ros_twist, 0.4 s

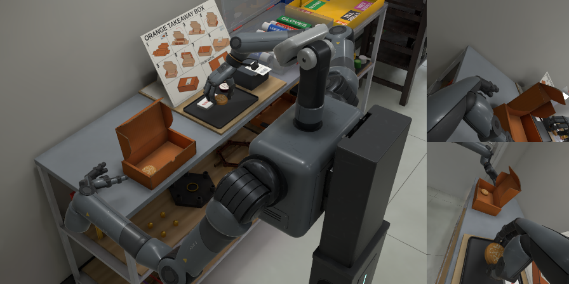R 586 -351 900, 0 0 -100, 48 88 -1, 45, tips 17 14 124, 26 75 125, 6 77 125, -15 71 121. L 624 157 882, -11 -99 -11, -96 8 26, 96, tips 17 12 122, 29 -105 124, 6 -106 125, -18 -106 121. Base. Camera -379 865 2002, 49 -59 -65, -78 -62 -2

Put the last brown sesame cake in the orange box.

right_twist: {linear: {x: -0.037, y: 0.119, z: -0.001}, angular: {x: -0.03, y: -0.01, z: -0.82}}
right_gripper: {position: 0.030}
right_thumb: {thumb_x: 0.000, thumb_y: 0.000, thumb_z: 0.000}
right_index: {index_x: 0.000, index_y: 0.000, index_z: 0.000}
right_middle: {middle_x: 0.000, middle_y: 0.000, middle_z: 0.000}
right_ring: {ring_x: 0.000, ring_y: 0.000, ring_z: 0.000}
left_twist: {linear: {x: 0.000, y: 0.000, z: 0.000}, angular: {x: 0.00, y: 0.00, z: 0.00}}
left_gripper: {position: 0.096}
left_thumb: {thumb_x: 0.000, thumb_y: 0.000, thumb_z: 0.000}
left_index: {index_x: 0.000, index_y: 0.000, index_z: 0.000}
left_middle: {middle_x: 0.000, middle_y: 0.000, middle_z: 0.000}
left_ring: {ring_x: 0.000, ring_y: 0.000, ring_z: 0.000}
cmd_vel: {linear: {x: 0.000, y: 0.000}, angular: {z: 0.000}}
